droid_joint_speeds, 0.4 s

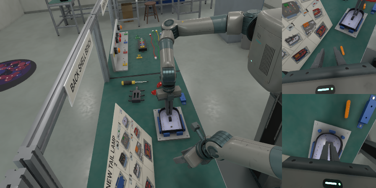R joints 86 24 -109 106 -100 71 167, 541 -73 894, 0 0 -100, -99 -13 0, 8. L joints 105 69 -130 122 -102 29 2, 549 289 974, 36 -47 -81, -79 -61 0, 40. Torso joints 794. Base. Camera 671 804 1705, 2 -80 -60, -99 5 -10

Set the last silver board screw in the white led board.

[0.04, -0.01, -0.06, 0.00, 0.03, -0.05, -1.25, 0.82, 0.00, 0.00, 0.00, 0.00, 0.00, 0.00, 0.00, 0.69, 0.000, 0.000, 0.000, 0.000]
